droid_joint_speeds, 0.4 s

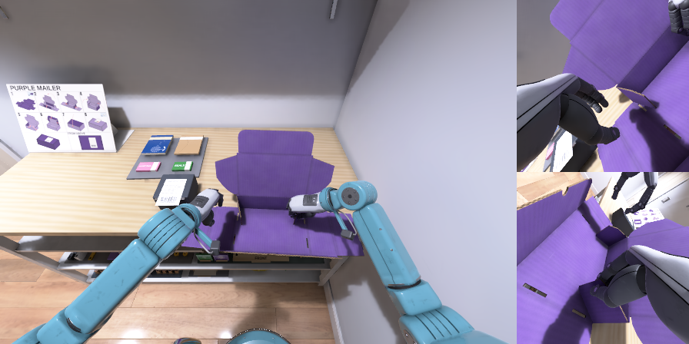R joints 20 15 -15 102 46 -78 -59, 471 -127 850, 25 0 -97, 24 97 7, 0, tips 20 41 123, 21 53 125, 5 48 123. L joints 14 26 -36 128 -2 -75 33, 445 129 908, 26 -1 -97, -94 22 -25, 41, tips 15 -19 124, 21 -75 126, 4 -75 125. Torso joints 340. Base. Head 0 46. Camera 138 0 1397, 70 0 -72, 0 -100 0

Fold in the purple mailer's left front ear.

[0.00, 0.00, 0.00, -0.01, 0.00, 0.01, 0.00, 1.00, -0.003, 0.000, 0.000, 0.000, 0.000, 0.000, 0.000, 0.000, 0.000, -0.65, 0.79, 0.42, 0.18, 0.49, 0.83, -0.04, 0.57, 0.000, 0.000, 0.000, 0.000, 0.000, 0.000, 0.000, 0.000, 0.000, 0.000, 0.000, 0.000, 0.000, 0.00, 0.00]
